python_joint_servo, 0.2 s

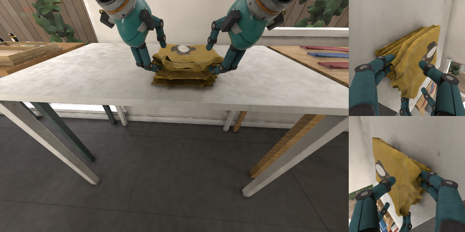R joints 99 61 -91 121 -146 57 82, 554 -85 81, 64 25 -72, -67 -28 -69, 47, tips 0 -33 146, 12 32 147, -12 31 147. L joints 89 58 -78 119 -145 61 73, 560 70 83, 65 -27 -71, 65 -29 70, 51, tips 0 34 146, 12 -33 147, -12 -34 147. Torso joints 425. Base. Head 3 42. Camera 185 4 185, 74 4 -67, 5 -100 0
right.servo_j([1.730, 1.068, -1.585, 2.107, -2.540, 0.988, 1.433])
right.gripper.move(0.047)
right.move_thumb(0.000, -0.033, 0.146)
right.move_index(0.012, 0.032, 0.147)
right.move_middle(-0.012, 0.031, 0.147)
left.servo_j([1.562, 1.017, -1.363, 2.074, -2.535, 1.064, 1.276])
left.gripper.move(0.051)
left.move_thumb(0.000, 0.034, 0.146)
left.move_index(0.012, -0.033, 0.147)
left.move_middle(-0.012, -0.034, 0.147)
torso.move(0.425)
base.move(0.000, 0.000, 0.000)
head.move(0.054, 0.734)

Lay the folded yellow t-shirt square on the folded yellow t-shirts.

right.servo_j([1.722, 1.081, -1.581, 2.138, -2.551, 1.003, 1.444])
right.gripper.move(0.048)
right.move_middle(-0.012, 0.032, 0.147)
left.servo_j([1.552, 1.029, -1.360, 2.106, -2.546, 1.080, 1.289])
left.move_thumb(0.000, 0.035, 0.146)
left.move_index(0.012, -0.034, 0.147)
